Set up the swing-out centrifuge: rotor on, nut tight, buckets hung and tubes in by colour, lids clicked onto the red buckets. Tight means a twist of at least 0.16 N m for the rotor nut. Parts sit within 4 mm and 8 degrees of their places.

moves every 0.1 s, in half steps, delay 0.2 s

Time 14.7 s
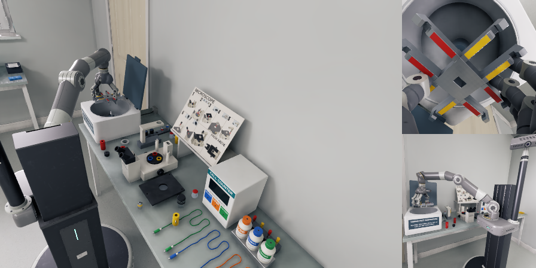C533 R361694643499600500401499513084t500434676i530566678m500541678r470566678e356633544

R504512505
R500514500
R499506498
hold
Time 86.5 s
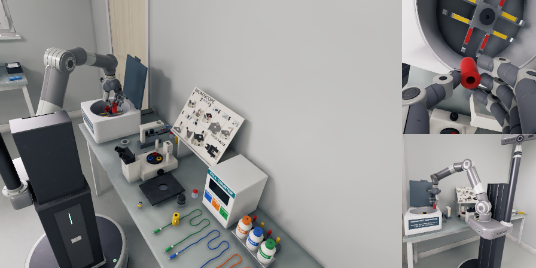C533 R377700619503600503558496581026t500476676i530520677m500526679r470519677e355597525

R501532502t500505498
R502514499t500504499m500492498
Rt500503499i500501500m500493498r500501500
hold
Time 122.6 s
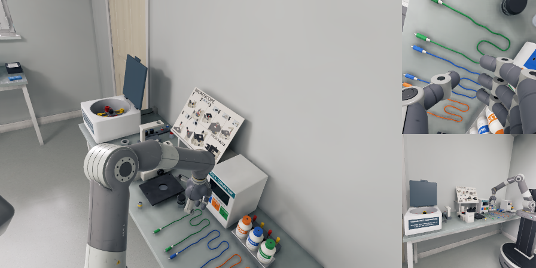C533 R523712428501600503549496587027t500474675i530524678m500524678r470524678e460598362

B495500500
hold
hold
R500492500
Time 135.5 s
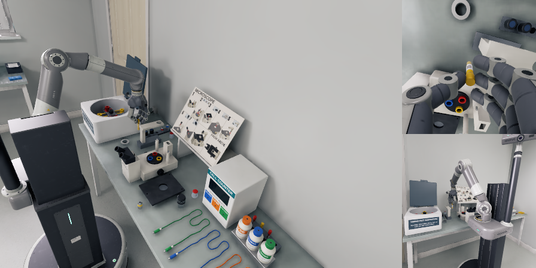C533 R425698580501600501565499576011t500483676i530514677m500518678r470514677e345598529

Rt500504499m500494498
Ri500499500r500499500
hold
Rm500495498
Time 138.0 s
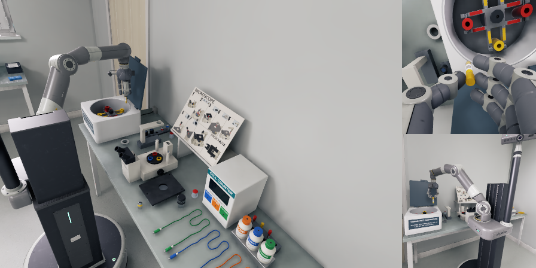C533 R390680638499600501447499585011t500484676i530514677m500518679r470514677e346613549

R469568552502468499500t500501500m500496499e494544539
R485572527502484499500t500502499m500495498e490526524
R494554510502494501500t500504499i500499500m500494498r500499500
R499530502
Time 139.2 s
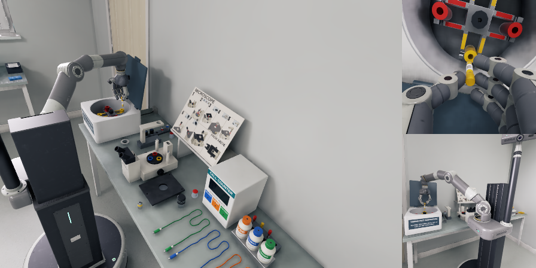C533 R382698650499600501426498568012t500483676i530515677m500518679r470515677e345623558

R495520497499500502500m500496499
R498528499t500503499m500496499
R500530500500500500500t500504498i500499500m500495498r500499500
R498532501m500494498
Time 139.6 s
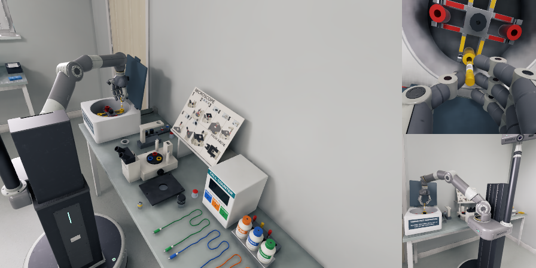C533 R381702650498600501426498568012t500483676i530515677m500518679r470515677e345623558

R500534500
R502536499t500505499i500499500r500499500
R501538498
R499536498
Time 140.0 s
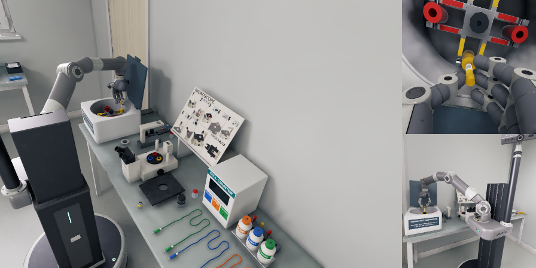C533 R381709650498600501427498568011t500484675i530514677m500518678r470514677e345625559

R499532498t500503499m500495498
R501522498t500502499i500501500r500501500
R502510499t500501499
R500504500m500496499
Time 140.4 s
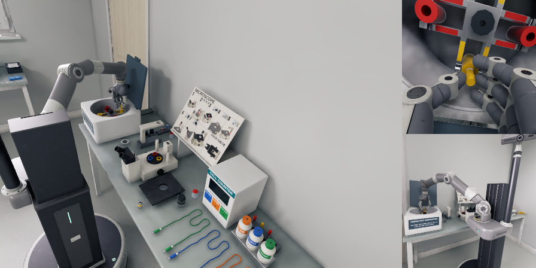C533 R381716650498600501426498568011t500484676i530514677m500518679r470514677e345626560

Ri500501500
Rt500503499m500495498
Rt500505499i500499500m500494498r500499500
Rt500504499
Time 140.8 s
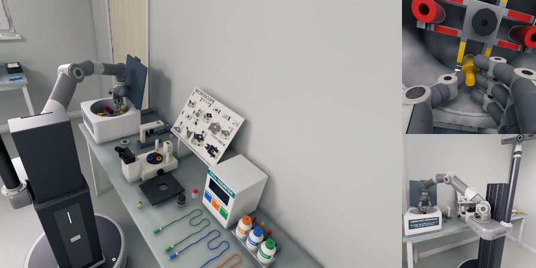C533 R381717650498600501426498568011t500483676i530515677m500518678r470514677e345626560

Rt500502500i500499500m500498500
Rt500499500i500501500m500501500r500501500
Rt500497500i500503500m500502500r500503500
Rt500496500i500505500m500503500r500505500
Rt500495500i500505500m500504500r500505500
Rt500493500i500507501m500505500r500507501
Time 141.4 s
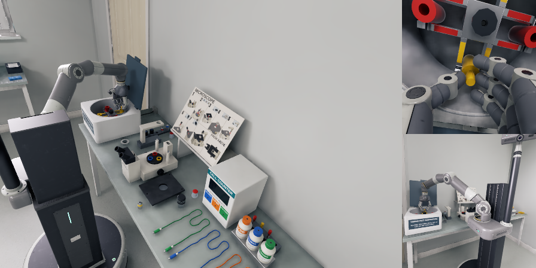C533 R381717650498600501426498568015t500482676i530516677m500520679r470515677e345626560

Rt500494500
Rm500501500r500504501
Ri500502500m500500499
hold
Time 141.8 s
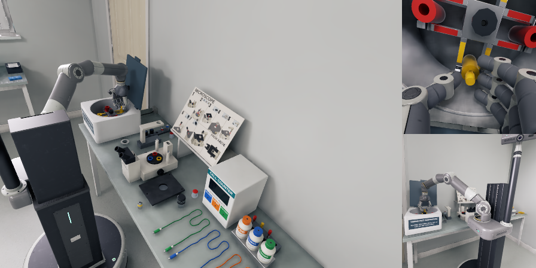C533 R381717650498600501426498568026t500475676i530522678m500524679r470522678e345626560

R500492500r500501500
R500480500
R500458500
R500440500
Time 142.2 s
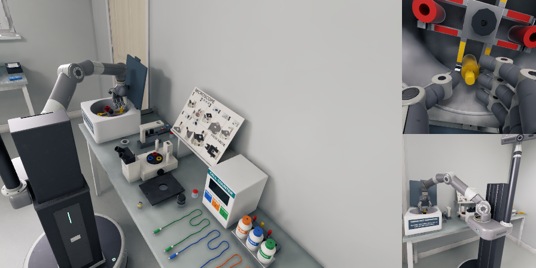C533 R381715650498600501426498568027t500474676i530524678m500524678r470524678e345625560

R502444499
R499464498
R500484500
hold
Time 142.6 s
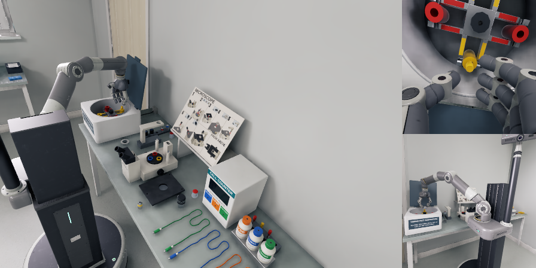C533 R381704650498600501426498568027t500474676i530524678m500524678r470524678e345623558

R500500500
hold
hold
B498500500
B493500500
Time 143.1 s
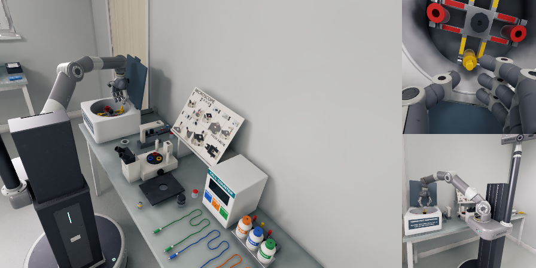C533 R381704650498600501426498568027t500474676i530524678m500524678r470524678e345623558

B486500500
B480500500
B474500500
B469500500
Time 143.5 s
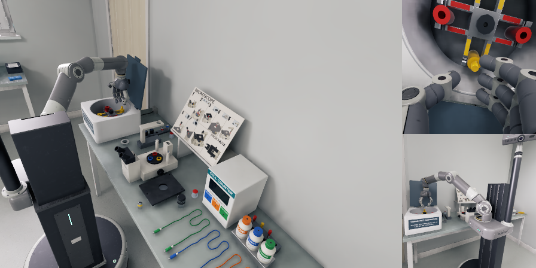C533 R384704645498600501426498568027t500474676i530524678m500524678r470524678e349623554

B463500500
B458500500
B453500501
B449500501
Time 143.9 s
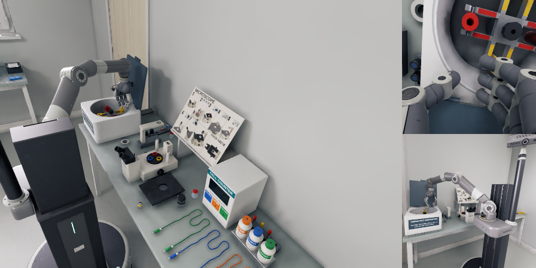C533 R394704633498600501426498568027t500474676i530524678m500524678r470524678e358623541

B444500500
B441500500
B437500500
B434500501
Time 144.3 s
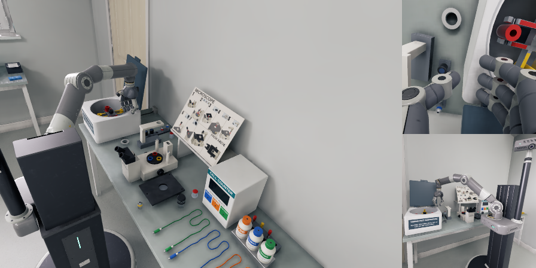C533 R411704611498600501426498568027t500474676i530524678m500524678r470524678e373623522

B432500501
B430500500
B429500500
B428500500
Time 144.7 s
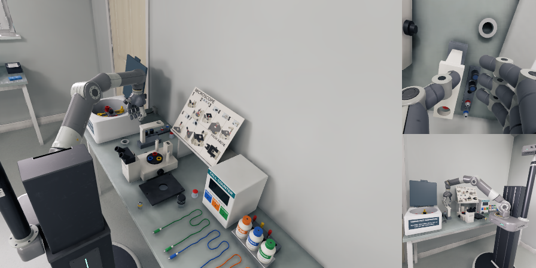C533 R426704590498600501426498568027t500474676i530524678m500524678r470524678e391623498

B427500501
B427500501
B428500501
B430500500
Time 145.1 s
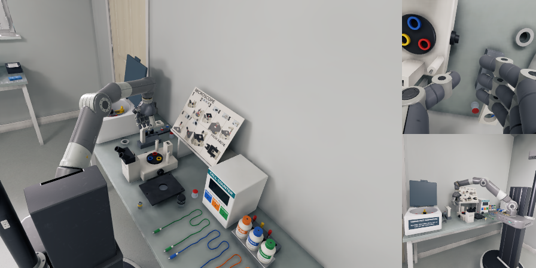C533 R446704565498600501426498567027t500474676i530524678m500524678r470524678e410623473

B432500500
B434500500
B436500501
B439500501
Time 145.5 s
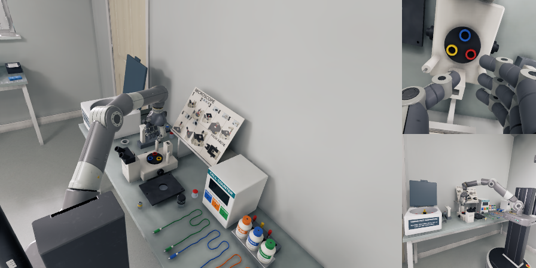C533 R466704538498600501426498567027t500474676i530524678m500524678r470524678e429623449

B443500500
B447500500
B451500500
B456500500
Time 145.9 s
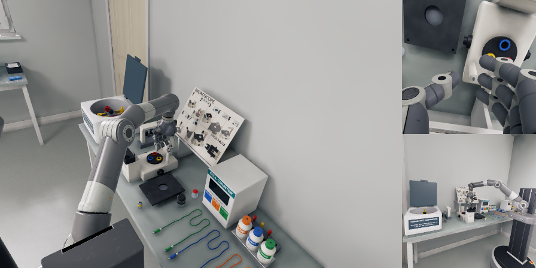C533 R480704521498600501426498567027t500474676i530524678m500524678r470524678e444623429

B462500500
B467500500
B472500500
B478500501
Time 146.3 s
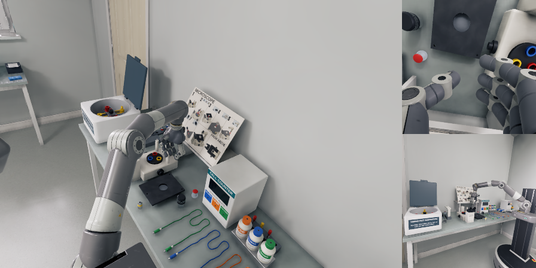C533 R491704506498600501426498567027t500474676i530524678m500524678r470524678e455623415

B484500501
B490500500
hold
hold
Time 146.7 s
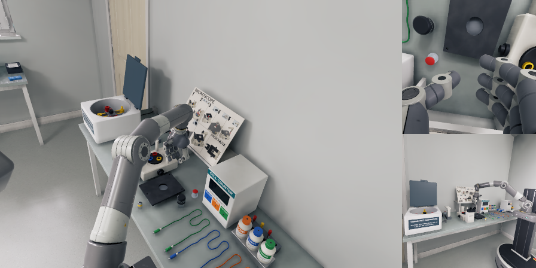C533 R495704501498600501426498567027t500474676i530524678m500524678r470524678e460623409

hold
R507492496500504500500
R519478486500512500500
R542450472500526500500
